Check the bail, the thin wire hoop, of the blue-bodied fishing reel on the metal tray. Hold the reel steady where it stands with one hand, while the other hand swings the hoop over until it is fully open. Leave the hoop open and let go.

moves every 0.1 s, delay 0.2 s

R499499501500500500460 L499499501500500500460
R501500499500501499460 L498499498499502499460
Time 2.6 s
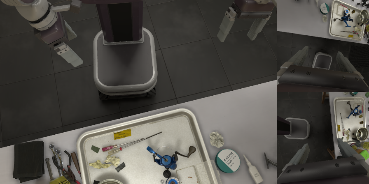C571 R455664339532594489530479407094e432568400 L572666349485592464404478483094e543570409

R504502495500502498460 L495500494499504498460
R508504490501503496485 L491502489498507496466
R512506485501505495500 L487503485497511494500
R514509482501507494500 L485504481496514493500
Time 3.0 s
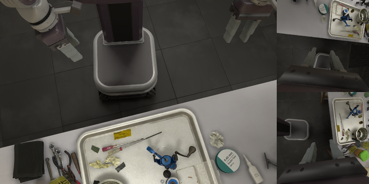C571 R456665336534593489526479406040e432569397 L570666347486592464403480489020e542570408

R515512481501507493500 L483505479496515493500
R515514480501508492500 L482506478496516492500
R515515480501508491500 L482507477495517492500
R514515480501508491500 L481508477495517492500
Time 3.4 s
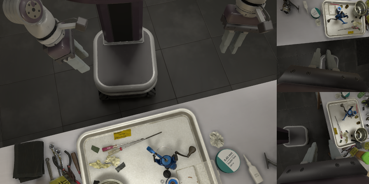C571 R463670328542590487515479403040e434572387 L563669338488592462401491511020e541571404

R514516481501508492500 L482508478495516492500
R514517481500508492500 L482508479495516492500
R513517482500508492500 L482508479495516492500
R513517482501508492500 L482508478495517492500
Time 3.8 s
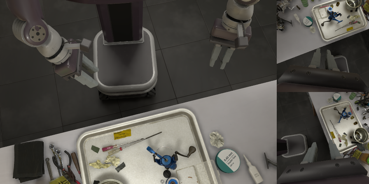C571 R469677319550585484501481402040e435579377 L555673328489590459406504534020e540574398

R513518482501508492500 L481510478496517492500
R513518482501508492500 L482510478496517492500
R512518482501508492500 L482510478495516492500
R512518482500508491500 L482511479495516492500
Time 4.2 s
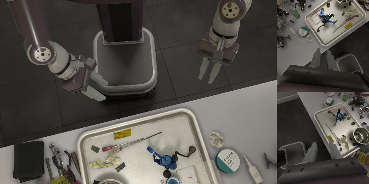C571 R475685311557579480488484402040e436586367 L548677318490589456419518555020e538577391

R512519482500508491500 L482511479495516492500
R513519483501508492500 L483511479495517492500
R513519483501508492500 L483512479495517492500
R512518483501509492500 L483512479496516492500
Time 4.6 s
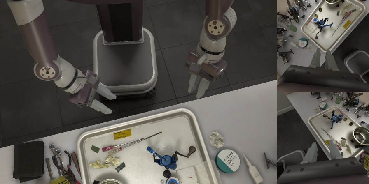C571 R480694304564573475476488404040e438596359 L540682309490588453437531571020e536582384

R512519483501509492500 L483512479496516492500
R513519484501508492500 L483513479495517492500
R513519484501508492500 L484514480495517492500
R513519484501508492500 L485515480495516492500
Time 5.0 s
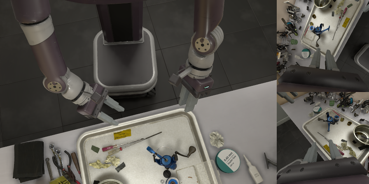C571 R486702296568566469464494407040e440606352 L533688300488586451460541582020e533589377

R513519483501508492500 L485515480495516492500
R514518484501508492500 L486516480495517492500
R515518484501509492500 L486517480495517492500
R515516486500508493500 L488517482496515493500
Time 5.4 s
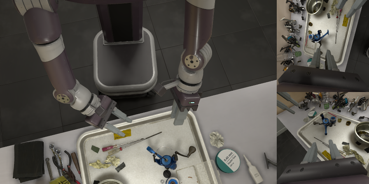C571 R492711289572559462453501412040e443618347 L527695291486584448486550585020e531598371

R514513487500507493500 L491516485496513494500
R512510490500505495500 L493513489497511495500
R509506493500504496500 L496509492498508496500
R505502497500503497500 L498505496498505497500
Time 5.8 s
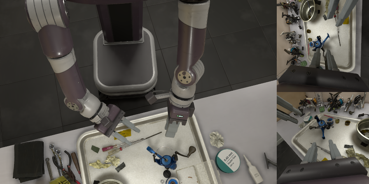C571 R498717283573553456445506417040e447628345 L522703284484583447508555583020e529606366

hold
hold
L500499501
R500499500
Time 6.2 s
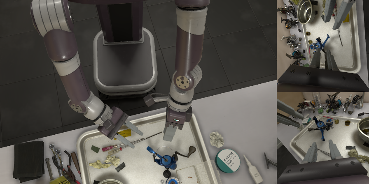C571 R499718282573551454443508418040e448630345 L522704283484583446513556582020e529609365

hold
hold
L500498502
hold
hold
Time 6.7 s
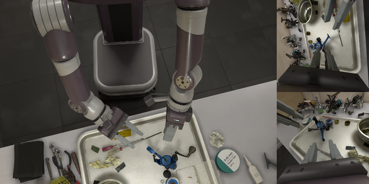C571 R499718282573551454443508418040e448630345 L522704283484583446513556582020e529609365

hold
R504503498 L499501499
R510507495 L498504498
R515511493 L497507496
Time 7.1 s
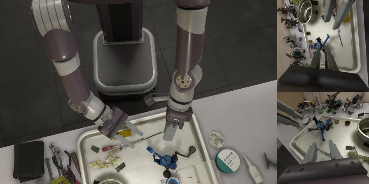C571 R500719282573551454443508418040e448631345 L522704283484583446513556582020e529609365

R517512491 L496508495
R519513490 L496508495
R519513490 L496508496
R516511491 L496507496
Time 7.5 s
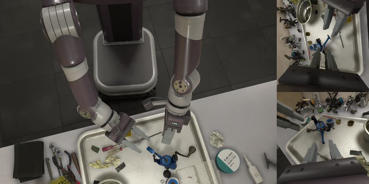C571 R507724277573551455444508418040e452640344 L521708280484583446513556582020e528612362

R513509492 L497505496
R510507494 L498504498
R507505496 L499503499
hold
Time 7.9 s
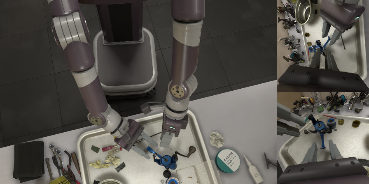C571 R513729274573551455443508418040e455648345 L520711279484583446513556582020e528615361

R501499501
R500499501
hold
hold
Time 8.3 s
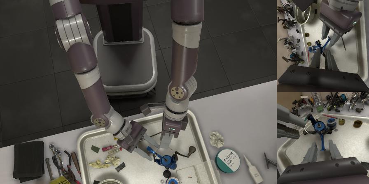C571 R514729273573551454443508418040e456650345 L519711278484583446513556582020e528616360

R499499501500500501500
hold
R500498502500500500460 L499502499
L498508496
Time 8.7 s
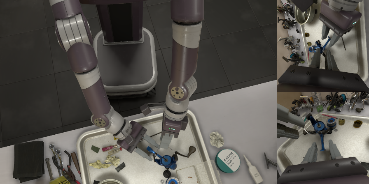C571 R514729273573551454443507418040e456650345 L519711278484583446513556582020e528616360

R499499501 L497511494
L497511494
L498507496
hold
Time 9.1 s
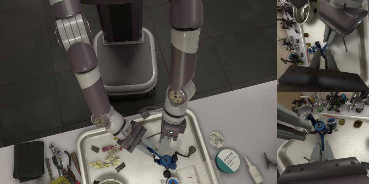C571 R514729273573551454443508418014e456650345 L519716276483583446513556582020e527620358

hold
L500499501
hold
hold
hold
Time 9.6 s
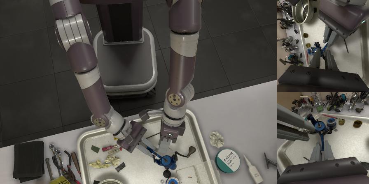C571 R514729273573551454443508418014e456650345 L518716275484583446513556582020e527621357

L501499502499500501496
L502499502499501501500
L502498501500501500496
L500498501
L498497501500500500497
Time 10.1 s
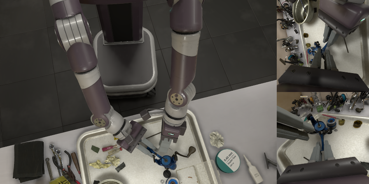C571 R514729273573551454443508418014e456650345 L519716275482582446513556582012e528621358

L498495500
L497492499500500500497
L497490498
L496486494499500500500
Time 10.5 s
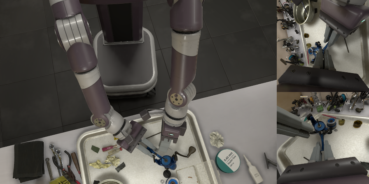C571 R514729273573551454443508418014e456649345 L519715275482583447513556582002e528620357

L496483492
L496482489498500501497
R501504505 L497483487
L499485485
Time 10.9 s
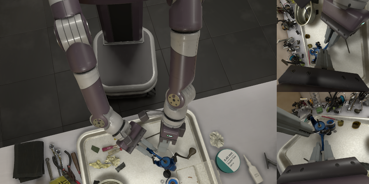C571 R514728272573550454442510419014e456649345 L517712273482583447513555582001e527618356

L499487483498500499506
L500491483498499499490
L501495484
L502498483
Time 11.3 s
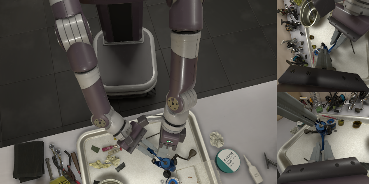C571 R515729272573551454442509419014e456650345 L516708268482583447513555582001e527618354

L503501483
L504504485
L505506489499500500506
L505505493
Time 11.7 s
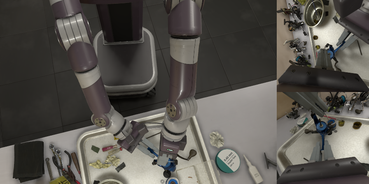C571 R515729273573550453443506418014e456650345 L517707261482582446513556582001e527623351

L504504496
L503501499500500500506
hold
hold
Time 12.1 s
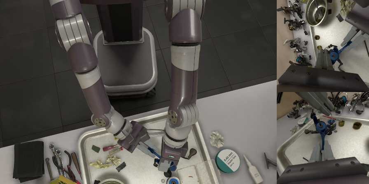C571 R515729273573550454444506417014e456650345 L518709258482582446512557581002e527627350

hold
L502498502500500499511
hold
L500495502
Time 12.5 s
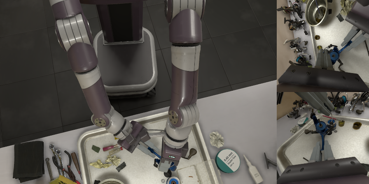C571 R515729273574550454444507418014e456650345 L518709258482582446512557581013e527627350

L501492505
L502486510
L504481514
L504478514
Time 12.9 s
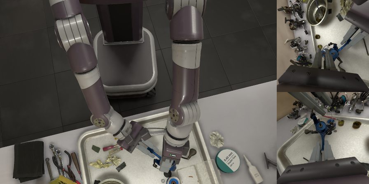C571 R515729273574550454444508418014e456650345 L519706260482582445513557581013e528623352

L503481513
L501488509
L500495504
hold
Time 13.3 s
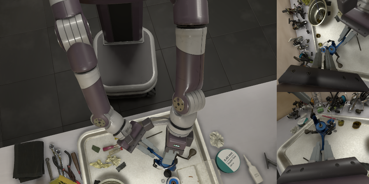C571 R515729273574550454443508418014e456650345 L520699265482582445513557581013e528614355

hold
R499501502501500501540 L501495503500500500540
R498501503501500501540 L501491506500500500540
R495496504500500501524 L502486508500500500531
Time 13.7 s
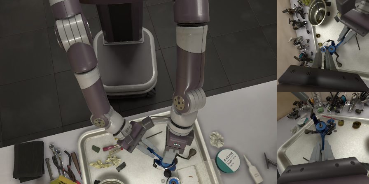C571 R514729273574550454444508418032e456650345 L520698265482582446513557581025e528613356

R491492507 L502481510
R486486510 L503477512
R481483513 L503473513
R477478515 L503471513
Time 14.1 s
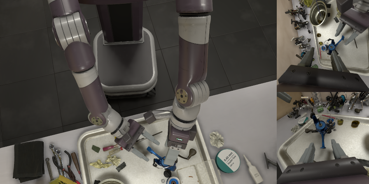C571 R511727275573551454443507418056e454644344 L522691269482582445513557581056e529606359

R475474517 L503472513
R474470517 L503478510
R476470516 L502484508
R480476513 L501491505
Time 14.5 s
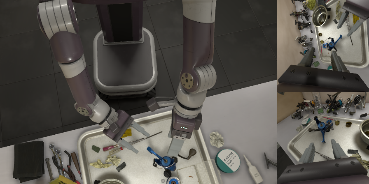C571 R501717282573551454443507418056e449629345 L523680274482582445513557581056e530597365

R486483509
R492491505
hold
hold
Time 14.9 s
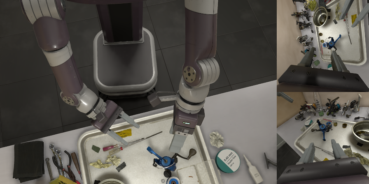C571 R494709286573551454443507418056e444620347 L523678275482582446513557581056e530596366

hold
hold
hold
R499498502
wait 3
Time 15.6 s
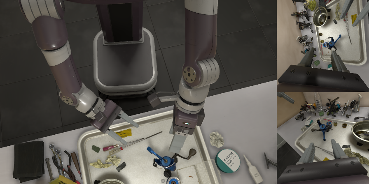C571 R494709286573551455444508418056e444620347 L523678275482582446513557581056e530596366

hold
hold
hold
hold
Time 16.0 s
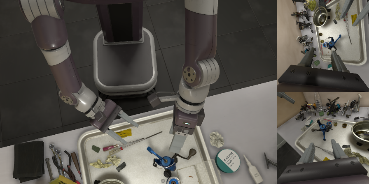C571 R494709286573551455444508418056e444620347 L523678275482582446513557581056e530596366

hold
hold
hold
hold
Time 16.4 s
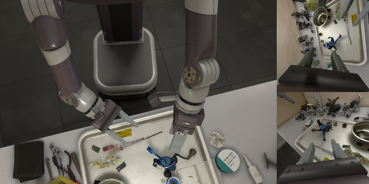C571 R494709286573551455444508418056e444620347 L523678275482582446513557581056e530596366

done
